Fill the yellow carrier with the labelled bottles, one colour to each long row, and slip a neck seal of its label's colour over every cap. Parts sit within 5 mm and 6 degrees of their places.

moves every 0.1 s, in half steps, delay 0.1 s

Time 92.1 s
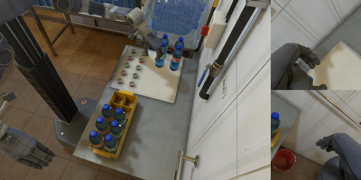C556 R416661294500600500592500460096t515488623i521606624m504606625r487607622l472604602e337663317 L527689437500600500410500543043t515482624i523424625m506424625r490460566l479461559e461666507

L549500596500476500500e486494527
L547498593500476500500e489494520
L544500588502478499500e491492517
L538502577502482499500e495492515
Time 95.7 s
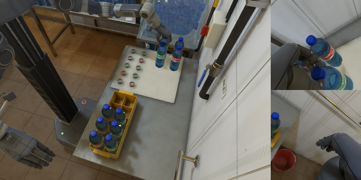C556 R416662294500600500592500460096t515488623i521606624m504606625r487607622l472604602e337663317 L545700471500600500401500515020t515470624i526435625m505436625r490460562l479461556e454668515

L498466501t505461481i495523491m502520490r500500497l500500498
L497448499t504464483m506514493l500500498
L493428492500502500500t501465484i498523491r500500497l500500498e518466508
L487418485500504500500t499467486i496520493m502513494l500499498e523458508
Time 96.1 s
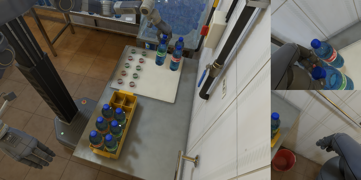C556 R416661295500600500592500460096t515488623i521606624m504606625r487607622l472604602e337663317 L545692471500600500401500515019t518471624i525434626m504439625r491460559l479461553e455666515

L477418469500508500500t499470488i496519494m501513494r499499498e523462503
L469430451500514500500t499473489i496518494m501512494l500499499e523470496
L461450432500518500500t500474491m501512495l500499499e521482488
L454472420500520500500t501476491i495517494m501511495r500499499e518494483
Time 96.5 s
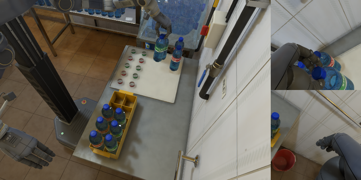C556 R416661295500600500592500460096t515488623i521606624m504606625r487607622l472604602e337663317 L540676463500600500403500523020t515471624i526434626m505437625r490459557l479459551e460658516

L448488414500522500500t501476492l500499500e516500479
L446494411498524501500r500498499e517502474
L445494409498524501500t503473490i497517494e520502470
L445496409500522500500e522500466
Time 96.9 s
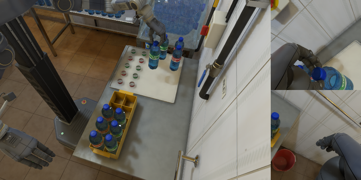C556 R416662294500600500592500460096t515488623i521606624m504606625r487607622l472604602e337663317 L529674443500600500408500540021t514472624i524435626m506437625r490458556l478458551e463658512

L445496409500522500500t504471489i497517494m500512494e524498461
L446496411500524500500t504470488i497518494m500513494e524496458
L446496411498524501500t505469488e525494455
L445496409498524501500e525492451
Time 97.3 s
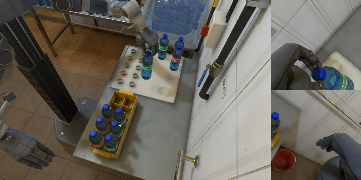C556 R416662294500600500592500460096t515488623i521606624m504606625r487607622l472604602e337663317 L518675422500600500417500555020t514472624i525435626m506437625r490457556l478458551e468658504

L445496409500524500500i496518493e525492447
L446494411500524500500e524490442
L446494411500524500500t505471489e522490439
L448496410498522501500e518488436
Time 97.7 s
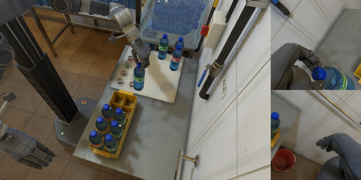C556 R416662294500600500592500460096t515488623i521606624m504606625r487607622l472604602e337663317 L506674402500600500428500570020t514472624i525435625m507437625r490457556l478458551e473656492

L446496411498522501500e516488435
L447496413500524500500e513488435
L451496420499522498500e509488435
L457494430497518499500e505488441
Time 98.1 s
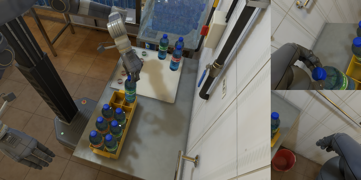C556 R416662294500600500592500460096t515488623i521606624m504606625r487607622l472604602e337663317 L495675381500600501442499581021t515472624i524435625m507437625r490457556l478458551e477653477

L465494444498514501500
L472494460500512500500
L483494478t505470488
L492496491498502501500
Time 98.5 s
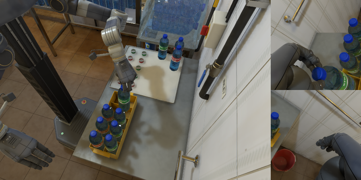C556 R416662294500600500592500460096t515488623i521606624m504606625r487607622l472604602e337663317 L488674369500600501451499587021t515472624i524435625m507437625r490457556l478458551e478651466

L497496499498502501500
hold
hold
hold
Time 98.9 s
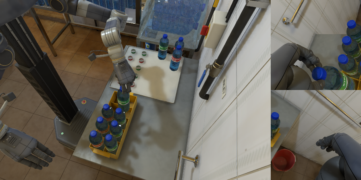C556 R416662294500600500592500460096t515488623i521606624m504606625r487607622l472604602e337663317 L488675368500600500452500588021t515472624i524435625m507437625r490457556l478458551e478651465

hold
hold
L499494505
hold
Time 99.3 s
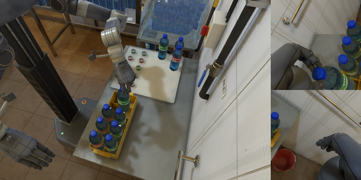C556 R416662294500600500592500460096t515488623i521606624m504606625r487607622l472604602e337663317 L488675368500600500452500588021t515472624i524435625m507437625r490457556l478458551e478651465

hold
Lt505470488i496519493
L498496504
hold
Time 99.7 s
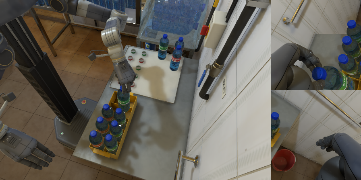C556 R416662294500600500592500460096t515488623i521606624m504606625r487607622l472604602e337663317 L488674369500600500452500587021t516472624i524435625m506438625r490457556l478458551e478651465

L498500504
L499504503
L499514503t504469487
L501524502
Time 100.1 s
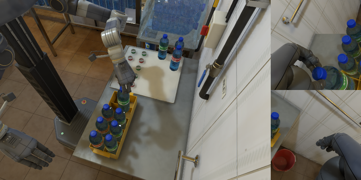C556 R416662294500600500592500460096t515488623i521606624m504606625r487607622l472604602e337663317 L488676368500600500452500587021t517472624i523435625m506438625r490457556l478458551e477652465

L502538503
L500550504e490524510
L499558503t502468487i497521492e489526509
L498558501e488528507
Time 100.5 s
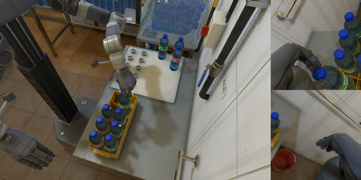C556 R416662294500600500592500460096t515488623i521606624m504606625r487607622l472604602e337663317 L489686368500600500452500588021t518472624i523434626m506438625r490457556l478458551e476656467

L497552502e488526507
L498538504t501469488i498520493e490520506
L499522503e493512504
L499514503t501476492i498515495m500509496e497506499
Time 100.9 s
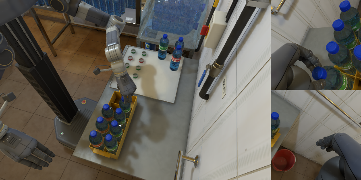C556 R416662294500600500592500460096t515488623i521606624m504606625r487607622l472604602e337663317 L488698368500600500452500588021t517472624i524434626m506438625r490457556l478458551e473662468

L499506503t501492498i498505499m500503499
L498500504t502501500i499499500m500499500
L498500504t501502500i499497500m500498500
Lt501502500i499496500m500497500
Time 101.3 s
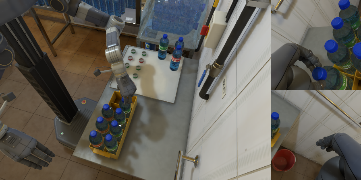C556 R416662294500600500592500460096t515488623i521606624m504606625r487607622l472604602e337663317 L488699368500600500452500588024t517474625i524433626m506437625r490457556l478458551e472663469

Lt500503500i499496500m500496500
L499500503t499509500i500491500m500489500r500500503l501502502
Lt498509500i501494500m500490500r500501504l501503503
Lr500502507l501502506
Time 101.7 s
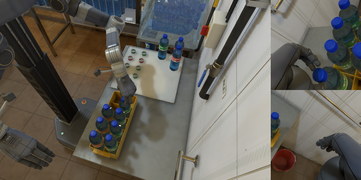C556 R416662294500600500592500460096t515488623i521606624m504606625r487607622l472604602e337663317 L489699368500600500452500588038t517480625i523425626m506429625r490457558l479459552e472663469

Lt499501500l500501505
Lt499498500r500500503
L498496504r500500502l500500502
L498484504r500500502
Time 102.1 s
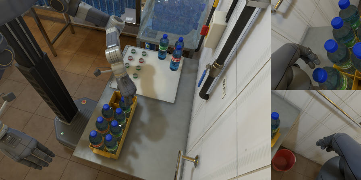C556 R416662294500600500592500460096t515488623i521606624m504606625r487607622l472604602e337663317 L488699368500600500452500588044t515483625i524424626m506424625r490459564l479461558e472663469

L500472504l500500502
L504466507499498498500r500501501
L508464514500496500500r500501501
L524470533500492500500
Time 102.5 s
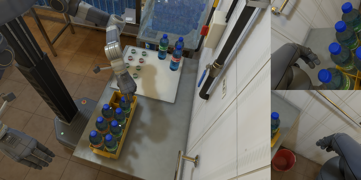C556 R416662294500600500592500460096t515488623i521606624m504606625r487607622l472604602e337663317 L489693369500600500451500587043t515482625i524424626m506424625r490460566l478461560e473661469

L542478552500488500500e505490536
L556488569500484500500e501494550
L565494580500480500500e497502555
L568498585500478500500e493506555
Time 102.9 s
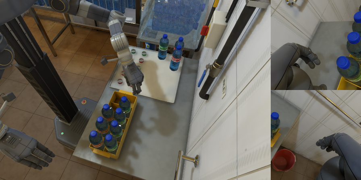C556 R416662294500600500592500460096t515488623i521606624m504606625r487607622l472604602e337663317 L499689381500600500442500581043t515482625i524424626m506424625r490460566l478461560e474660476

L570498584500480500500e491504552
L569498583500480500500e490502547
L569498583500478500500e490500543
L570498584502478499500e490498538
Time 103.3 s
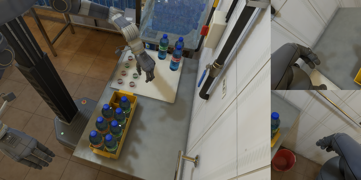C556 R416662294500600500592500460096t515488623i521606624m504606625r487607622l472604602e337663317 L515689399500600500429500571043t515482625i524424626m506424625r490460566l478461560e472661488

L570498584502478499500e492494535
L570500584500478500500
L569498583500480500500
L569498583500480500500
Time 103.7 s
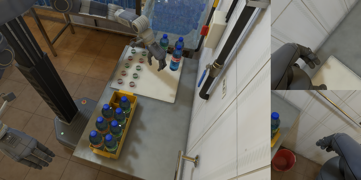C556 R416662294500600500592500460096t515488623i521606624m504606625r487607622l472604602e337663317 L531689418500600500419500558043t515482625i524424626m506424625r490460566l478461560e470660496

L569498583499478498500e498488520
L569500583499478498500e501484518
L570500584502478499500e504484511
L570498584502478499500e507482505
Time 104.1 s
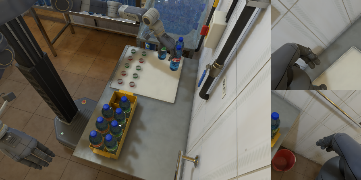C556 R416662294500600500592500460096t515488623i521606624m504606625r487607622l472604602e337663317 L546689436500600500410500544043t515482625i524424626m506424625r490460566l478461560e469658501

L568498581500480500500e508478502
L566498578499480498500
L561498573501480497500
L549500561502484499500
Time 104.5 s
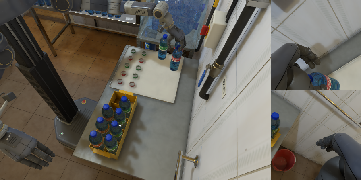C556 R416662294500600500592500460096t515488623i521606624m504606625r487607622l472604602e337663317 L562689454500600500404500529043t515482625i524424626m506424625r490460566l478461560e471654502

L538504550500488500500
L525508532501492497500
L514512520501494497500
L505508509
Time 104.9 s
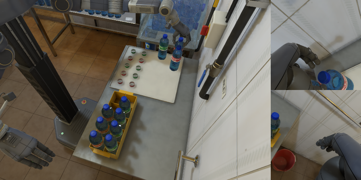C556 R416662294500600500592500460096t515488623i521606624m504606625r487607622l472604602e337663317 L570691463500600500402500521043t515482625i524424626m506424625r490460566l478461560e473651500

hold
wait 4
L497500499
hold
L497498499
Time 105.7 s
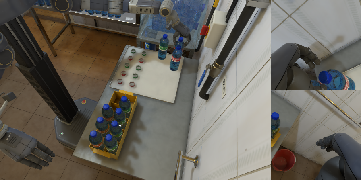C556 R416662294500600500592500460096t515488623i521606624m504606625r487607622l472604602e337663317 L570692464500600500402500520043t515482625i524424626m506424625r490460566l478461560e473651499

hold
hold
L497506502
L496514505
L496524505
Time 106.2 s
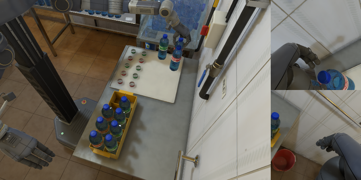C556 R416662294500600500592500460096t515488623i521606624m504606625r487607622l472604602e337663317 L570693463500600500402500520043t515482625i524424626m506424625r490460566l478461560e473652499

L498526504
L498522501
L498516501t500495500i500505500m500504500
L498510501t500487500i500513500m500512500
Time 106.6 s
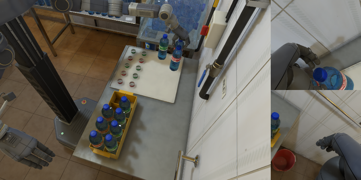C556 R416661294500600500592500460096t515488623i521606624m504606625r487607622l472604602e337663317 L570698464500600500402500520043t515482625i524424626m506424625r490460566l478461560e472654499

L498504501i500513500m500512500
Lt500490500i500507500
Lt500499499m500501499
Lt502482494i498511496m500508496r500500499l501500498
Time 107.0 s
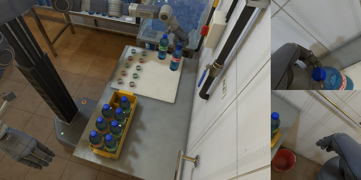C556 R416661294500600500592500460096t515488623i521606624m504606625r487607622l472604602e337663317 L570699464500600500402500520024t515474625i524434627m506435626r490460566l478461560e472655499

Lt504467486i497519493m499515493r500500497
Lt505459481i497523491m499519491l501500497
Lt506458479i497524490m499519491r500500497
L496492500r500500497l501500497
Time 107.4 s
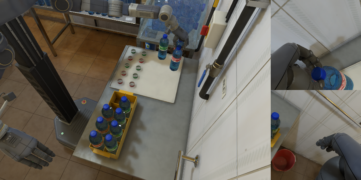C556 R416662294500600500592500460096t515488623i521606624m504606625r487607622l472604602e337663317 L570699464500600500402500520021t514471624i525435626m507436625r490460563l479461557e472655499

L496484500t507460481i495523491r500500497
L498464501t507463483i495521492m498517492r500500497l500499498e507478505
L497444499t508467486i495519493m498516493r500500497l500500498
L490424494500502500500t508470488i496518494m499514494l500500498
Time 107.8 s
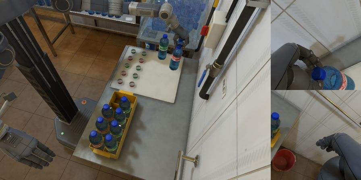C556 R416662294500600500592500460096t515488623i521606624m504606625r487607622l472604602e337663317 L570695464500600500402500520020t512471624i525435626m507436625r490460560l479461554e472653500

L481412488500504500500t508472489i496517494m499513494r500499498l500499498
L464416474500508500500t506473490i497517494m499512495
L446430462500512500500t505474490m499511495l500499499
L430454451500516500500r499499499l500499499e490500519
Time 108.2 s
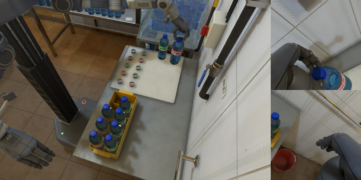C556 R416661295500600500592500460096t515488623i521606624m504606625r487607622l472604602e337663317 L565679459500600500403500525021t516471624i523434626m505436625r490459558l479460552e473648502

L419476443498520501500t504473490e488510519
L412490440499522503500t504470488i498519493m500512495r500499499l500499499e485520513
L408496438501522502500t504469487i498520493m500513495r500499499e486524508
L406498437501522502500r500498499e489522504
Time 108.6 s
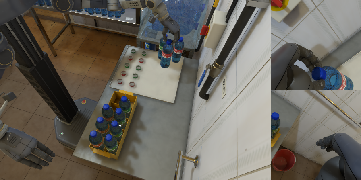C556 R416661294500600500592500460096t515488623i521606624m504606625r487607622l472604602e337663317 L547674447501600500408500539021t516471624i524434626m506437625r490458557l478458551e470651507

L406498437499524503500e493518500
L408496438498524501500e494516497
L408498438498522501500t504470488i496519493m500512494e498514492
L407498436501522502500t504471489m500511495e504510486
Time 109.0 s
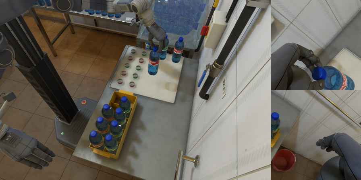C556 R416661294500600500592500460096t515488623i521606624m504606625r487607622l472604602e337663317 L527674432501600500416501554020t515471624i525435626m506437625r490457556l478458551e467655508

L407498436501522502500e507508480
L411496434498522501500e509506476
L411496434498522501500e512504470
L412498431501522502500t504472489i497518494e518500464
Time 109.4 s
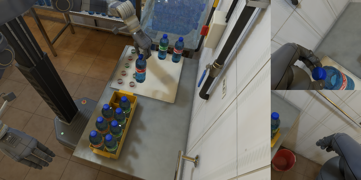C556 R416662294500600500592500460096t515488623i521606624m504606625r487607622l472604602e337663317 L508674417501600500426500568021t515472624i524435626m506437625r490457556l478458551e468657504

L414496432501522502500e521498456
L416496431498522501500e520496451
L418496427498522501500e521494444
L422496425500522500500e522490434
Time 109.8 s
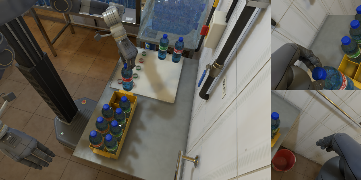C556 R416662294500600500592500460096t515488623i521606624m504606625r487607622l472604602e337663317 L489674401500600500439500579021t515472624i525435626m506437625r490457556l478458551e472657495

L427494422500522500500e521486428
L439496422498520501500e516488428
L451496427498518501500e511488431
L466496441500516500500e506488443
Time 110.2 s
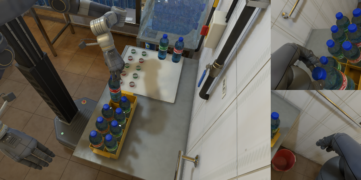C556 R416662294500600500592500460096t515488623i521606624m504606625r487607622l472604602e337663317 L474674383500600500452500588021t515472624i525435626m506437625r490457556l478458551e476655479

L481494455499512498500e503490457
L491494473497506499500e501494474
L495496487498502501500e501496486
hold
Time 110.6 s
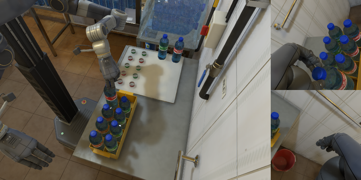C556 R416662294500600500592500460096t515488623i521606624m504606625r487607622l472604602e337663317 L471674374500600500459500591021t515472624i525435626m506437625r490457556l478458551e477653469

hold
L499494503
hold
hold
